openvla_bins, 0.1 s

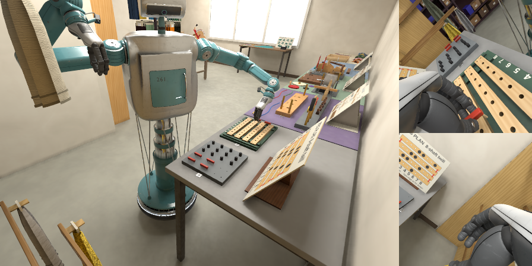R -333 -211 658, -4 86 50, 72 37 -59, 33, tips 15 23 124, 24 71 125, 6 70 125. L 361 -88 1225, -5 87 50, 62 -37 70, 6, tips 15 -36 124, 24 -56 126, 7 -57 125. Base. Camera 595, 4 -86 -50

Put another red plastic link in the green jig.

128 128 128 128 128 128 87 128 128 128 128 128 128 128 128 128 137 121 141 128 128 128 0 128 128 128 128 128 128 128 128 128 128 128 128
